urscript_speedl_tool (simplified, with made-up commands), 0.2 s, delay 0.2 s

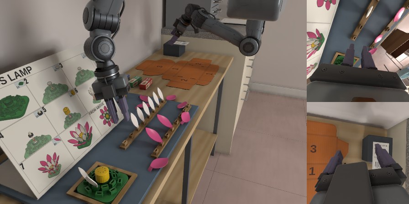R 112 379 1568, -48 79 39, 20 -34 92, 94. L -97 397 670, 23 97 -12, 97 -24 -4, 23. Base. Camera 512, 0 46 89, 100 0 0

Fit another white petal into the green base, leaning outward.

right: speedl(in_tool([0.000, 0.000, 0.000, 0.00, 0.00, 0.00]), a=5)
right: rq_move(0)
left: speedl(in_tool([0.152, -0.004, 0.018, 0.06, -0.18, 0.53]), a=5)
left: rq_move(192)
set_base([0.000, 0.000, 0.00])
